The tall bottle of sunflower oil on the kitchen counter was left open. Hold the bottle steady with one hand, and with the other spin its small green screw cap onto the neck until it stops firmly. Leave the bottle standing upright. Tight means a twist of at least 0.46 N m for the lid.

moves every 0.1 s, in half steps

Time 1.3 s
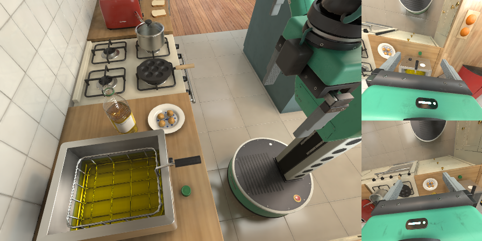C555 R559560393500600499515499401110e594534475 L545564301499600500515500401110e620530251

R502498500 L502498500
R494506499496506497500 L500508498500500502500e491510492
R481518495489512494500 L496522497499502504500e484522477
R461534489482522489500 L489542492499502508500e485528469
R442550486474534485500 L484558489500504512500e488532463
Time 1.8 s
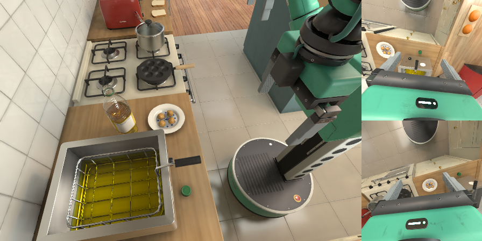C555 R553565391506599490503489401110e591536477 L543570300495600499514500401110e618534247

R430558484467540482500 L480572488500504514500e483544455
R424562483463544479500 L478580486499506516460e484546453
R420564482463546479500 L476586486499506518460e491540460
R418564482463546479500 L478586484499506520460e496534467
R418562482461546479500 L480586486499504518480e497534469
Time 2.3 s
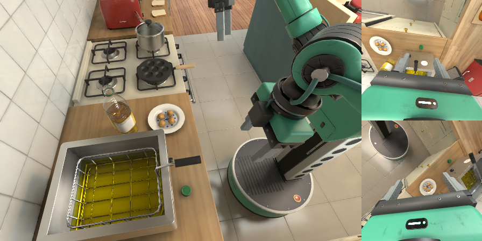C555 R532582386513588455460463416110e582549484 L536592297480598499509500400065e616544236

R418562482461546479500 L480588486499504518500e495534473
R414562483461548479500 L482590489499506518500e495534473
R414560483463548481500 L486588489499506518500e494532475
R412560483463548481500 L489590492499506518500e492532476
R411560485461546479500 L493590495499506518500e488540476
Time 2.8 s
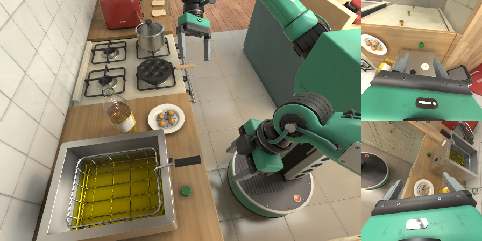C555 R511597382504568427426453452110e574563490 L532614294466594499504500400065e615553229

R411560485461546479500 L494590497499506518500e481558468
R409560486463548479500 L496592497499504518500
R409558486463548479500 L494590499501504518500e476564472
R409558488461548481500 L488588498501506518500e474570475
R406558490461548481500 L477586494500506514500
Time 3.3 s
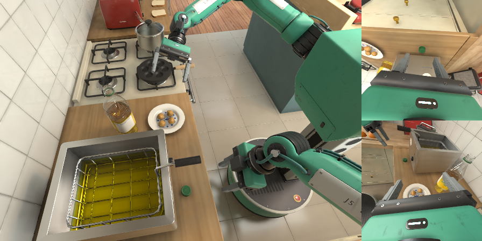C555 R486613379480541411408462503110e566580491 L529638294451587501499500400065e611568222

R404558492461548479500 L461580491500504512500
R406558492463546479500 L449568491501502508500e459548503
R410556495463546481500 L443552488e459552503
R422550495466542484500 L447538489500500502500
R436542497472534485500 L455528488
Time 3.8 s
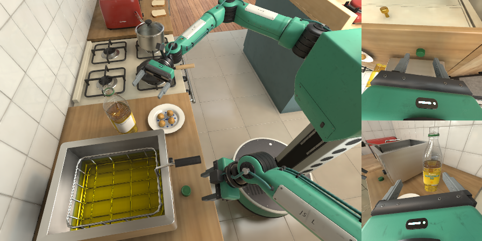C555 R460631376448518417415491552110e557603487 L514656291446584502498500400065e601580222

R454528498479526490500 L467520492
R468518499485518493500 L479512494
R484508499492510497500 L490506498
R494502499
hold
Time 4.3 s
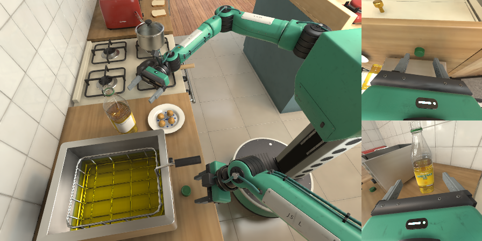C555 R454635376439514422421500561110e554613484 L510658290446584501497500400065e598582223

hold
hold
hold
R504496501
L502496498
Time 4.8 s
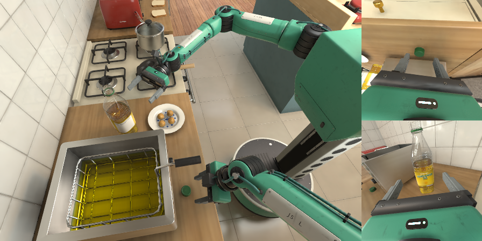C555 R454635376439514422421500561110e554613484 L510658290446584501498500400065e598582223

R504494501
R504496499
hold
hold
R490498488 L497504504
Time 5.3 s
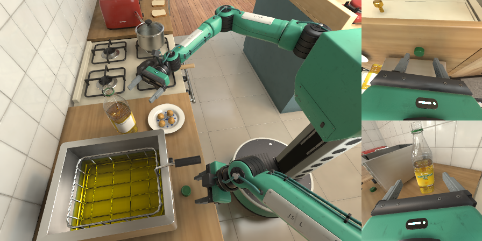C555 R454634376439514422421500561110e554613484 L510658290446584501498500400065e598582223

R474500471 L490510509
R459506452 L482520509
R447508440 L478524508
R443508431 L479526506
R445508430 L481526503e477510516
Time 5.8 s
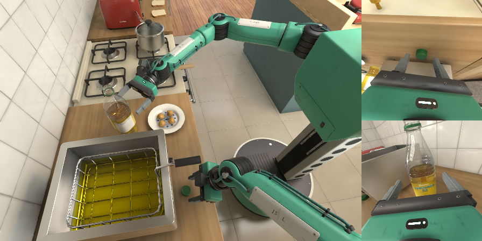C555 R441636361440514421421500561110e545615469 L504664292446584501498500400065e593585226

R454510437500502500500 L486524502
R464508451500502500488 L487518502500500500492
R475504465 L491514503
R486500477 L496508501
R493498491 L500502500
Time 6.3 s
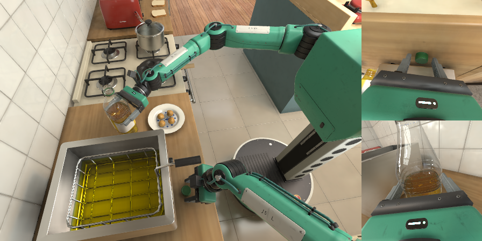C555 R433638351439514422421500561098e539617453 L501669292446584502498500400057e590587228

hold
hold
R504498501500500500474 L502498502500500502460
R502498500 L502500502500500502460
L502500500500500500460
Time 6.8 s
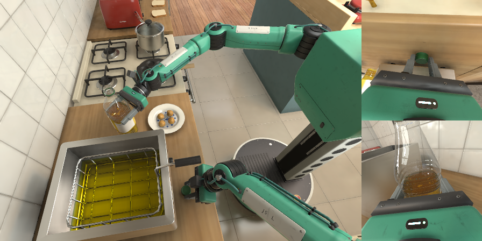C555 R433638351439514422421500561079e539617453 L501669292445584501498500400036e590587228

L502498500500500500464
hold
hold
R506484499500500502490 L516480501
R511468498 L532462501500498500500
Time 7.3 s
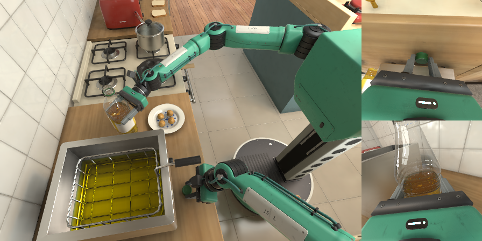C555 R433638351439514422421500561079e539617453 L502668292446584501498500400036e591587228

R519448497 L546448502500494500500
R526438500 L556446506500494500500e524470492
R540436505 L563442509500494500500
R554444507500500500500 L567440513500492500500
R570456508 L564436517500486498500
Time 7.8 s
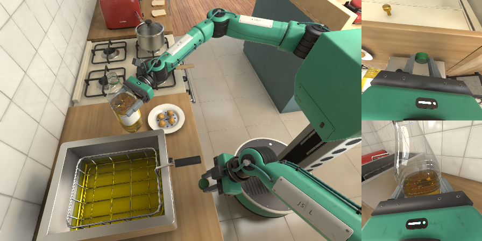C555 R443625351439514422421500562079e541605460 L518652294445584498504501400036e599580223

R580470506 L555430520498482498500
R589482501 L541428523498476500500e498452524
R593490492 L524426526500472500500e488448534
R593494479e512510526 L508426526500470500500e478450545
R591494467e506516513 L496426526500468500500e473450550
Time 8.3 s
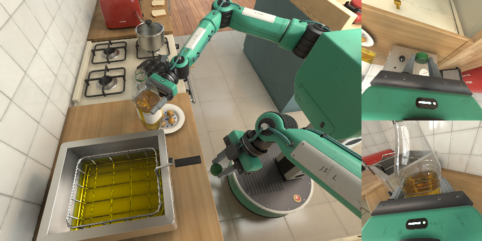C555 R466622349439515422421500562079e547601472 L525633300448584485528500404036e600568229

R589496456e498510500 L490428525498468500500e470452556
R584494449e494504489 L488430524500466500500e472456556
R582498445e489506480 L488430524500466500500e474458556
R580500447e488508476 L488430524500466500500e476460559
R573508454e486514475 L488432524498468502500e478462559
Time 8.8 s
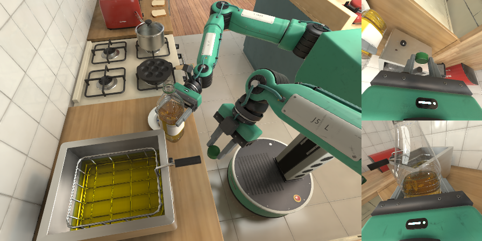C555 R487623336439514422421500562079e545602470 L521616306455584470556500417036e594555243

R566518459e486524473 L485432526498468502500e479464561
R552530468e488534478 L485432526500468500500e479468563
R538538478e491538482 L485436528500468500500e479472563
R527540486e494540489 L485442530500468502500e478474567
R517536493e497534493 L484448534500466502500
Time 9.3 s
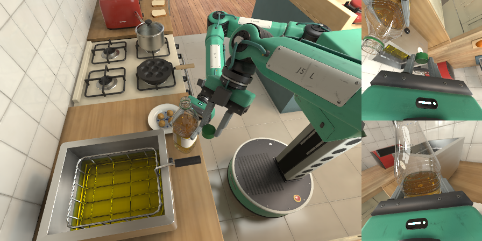C555 R497633330439514422421500561079e543611465 L516599313466584458578500437036e589546259

R513526498e499530494 L481458537500466500500
R510518500e500522498 L479466541498468500500
R506510499e500512500 L476476545498468502500
Re499504496 L473486548500468502500
R504498499 L473496550500470502500
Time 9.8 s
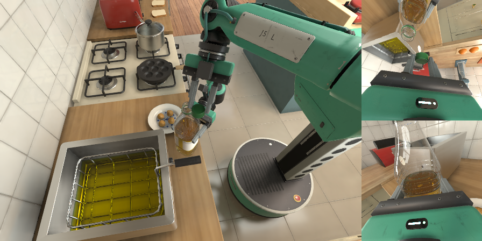C555 R498637330439514422421500561079e543616464 L509593325480584450593500463036e582544280

L473502550500472502500
L478510543500478502500
L484512536500482500500
L490514523500488500500
L494514513
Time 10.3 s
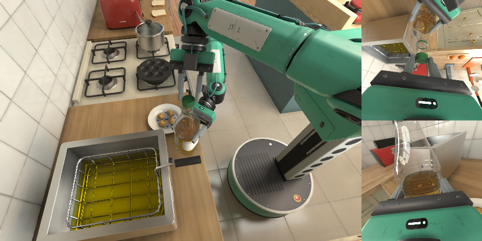C555 R498638330439514422421500561079e543616464 L503596334489584447598499479036e574549296

L499510504500498502500
L502506500
hold
hold
hold
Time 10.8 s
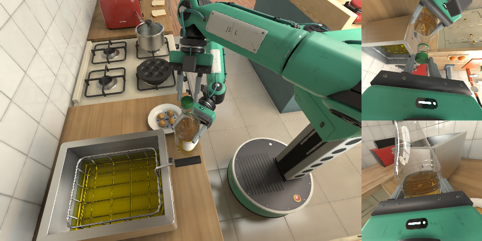C555 R498638330439514422421500561079e543616464 L503598335489584446598500480036e573550297

hold
hold
L505496497
hold
hold
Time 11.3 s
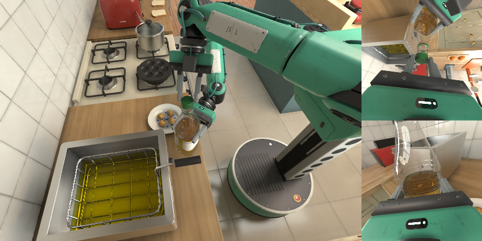C555 R498638330439514422421500561079e543616464 L503598335489584446598500480036e573550297

hold
R502496500
R502500500
R504502499
R504502499
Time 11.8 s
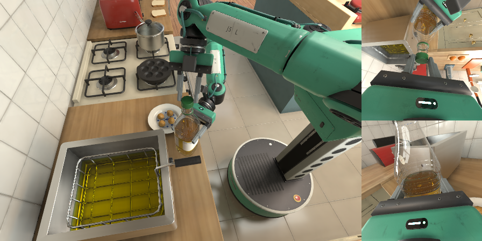C555 R498639330439514422421500561079e543616464 L503598335489584446598500480036e573550297

R504502499
R502502498
R502496498
hold
hold
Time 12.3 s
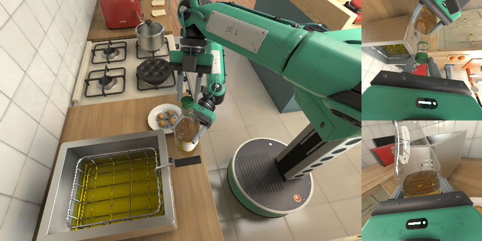C555 R498639330439515422421500561079e543617464 L503598335489584446598500480036e573550297

hold
R504494499
hold
hold
L504498501
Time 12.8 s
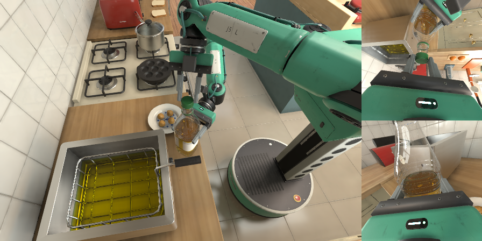C555 R498639330439515422421500561079e543617464 L503598335489584446598500480036e573550297

R504494499498500502500 L505500505
L505504505
R502496500500500500500 L504508501
L502510498
L503510496
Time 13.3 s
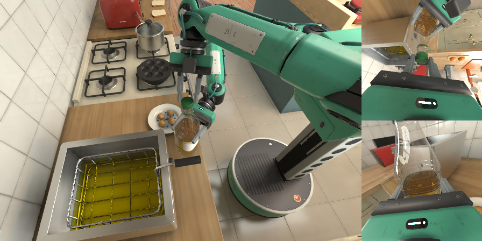C555 R498639330439514422421500561079e543617465 L503600336489584446598500480036e573551298

L504508499
L504508499
L504508499
L502510498
L502510498
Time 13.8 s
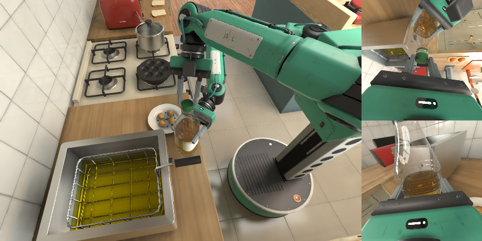C555 R498639330439514422421500561079e543617465 L503603336489584446598500480036e572552297

L504508499
L504504499
hold
hold
L504498499500500500512
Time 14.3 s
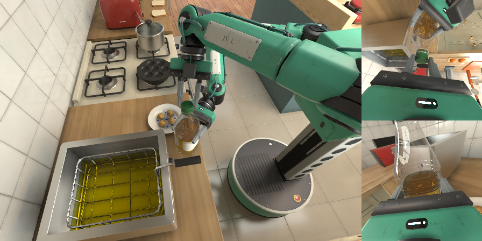C555 R498639330439514422421501561079e543617465 L503604336489584447598500480036e572553297

hold
hold
hold
L503498496502500498500
L503498496515500496500
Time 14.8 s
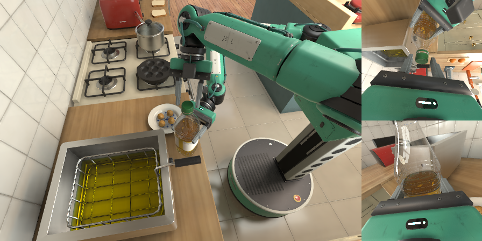C555 R498639330439514422421500561079e543617465 L503604336490585448598500480048e571553296

L503500496529500495500
L503502494538500492500
L505502497540500491500e495520446
L504502499544500491500
L504500501546500492500
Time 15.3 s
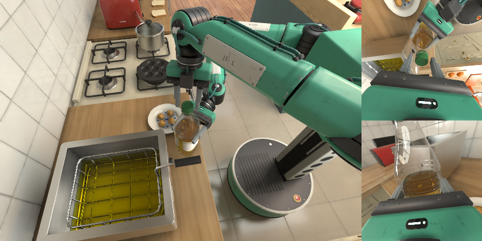C555 R498639330439514422421500561079e543617465 L503605336496598481598500480048e571557283

L502502498540500491500
L502502500532500493460
L504500501519500497460
L504498501506500499464
hold
